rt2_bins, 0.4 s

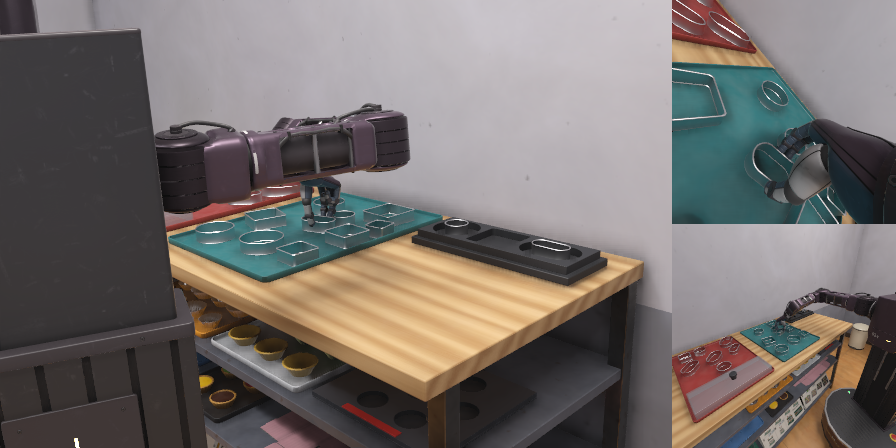R 441 -464 37, 0 -1 -100, 59 -81 0, 36, tips 12 16 105, 20 64 105, 5 64 105, -8 34 51, -18 33 45. Base. Camera -847 -66 428, 91 -31 -29, -33 -94 -5

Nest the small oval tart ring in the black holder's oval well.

0 128 128 137 128 128 128 189 128 129 128 128 128 128 128 128 128 128 128 127 128 129 127 128 128 128
